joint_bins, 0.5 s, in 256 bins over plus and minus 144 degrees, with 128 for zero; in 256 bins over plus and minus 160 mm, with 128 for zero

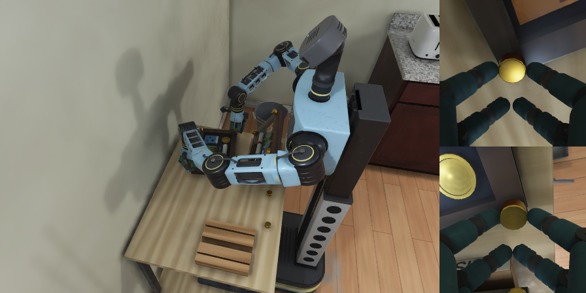R joints 63 70 -92 120 70 -72 153, 356 -272 62, -5 1 -100, -17 -99 0, 23, tips 18 -19 131, 19 20 131, -19 8 127, -19 -8 127. L joints 69 6 -89 60 -110 80 -140, 522 15 63, 1 5 -100, -96 28 0, 24, tips 19 19 131, 19 -21 132, -19 -10 128, -19 8 128. Torso joints 742. Base. Camera 180 797 1089, 17 -66 -73, -97 -23 -2

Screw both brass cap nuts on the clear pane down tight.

132 129 124 127 127 128 73 81 128 124 128 128 131 128 128 141 131 128 117 131 124 128 134 130 125 132 184 83 128 132 128 128 124 127 128 118 130 128 140 130 128 128 128 128
